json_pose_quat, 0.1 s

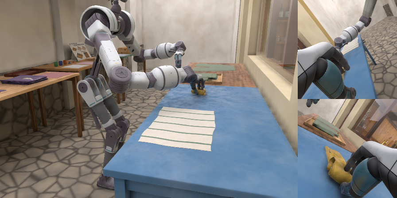R 701 -11 851, 17 40 -90, 34 83 44, 32, tips 22 33 153, 30 86 154, 6 86 154. L 508 291 964, 7 -41 -91, -14 90 -42, 52, tips 21 -22 153, 30 -94 155, 6 -95 154. Base. Camera 801 -1694 1272, -26 93 -28, 97 26 -2
{"right": {"position": [0.701, -0.011, 0.851], "rotation": [0.045, 0.186, 0.957, 0.220], "gripper": 0.032, "thumb": [0.022, 0.033, 0.153], "index": [0.030, 0.086, 0.154], "middle": [0.006, 0.086, 0.154]}, "left": {"position": [0.508, 0.291, 0.964], "rotation": [0.019, -0.075, 0.974, -0.214], "gripper": 0.052, "thumb": [0.021, -0.022, 0.153], "index": [0.030, -0.094, 0.155], "middle": [0.006, -0.095, 0.154]}, "base": [0.000, 0.000, 0.000]}

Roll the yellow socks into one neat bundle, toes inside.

{"right": {"position": [0.702, -0.008, 0.845], "rotation": [0.046, 0.186, 0.957, 0.219], "gripper": 0.027, "thumb": [0.021, 0.035, 0.153], "index": [0.030, 0.082, 0.154], "middle": [0.006, 0.081, 0.154]}, "left": {"position": [0.509, 0.292, 0.964], "index": [0.030, -0.095, 0.155], "middle": [0.006, -0.095, 0.155]}}
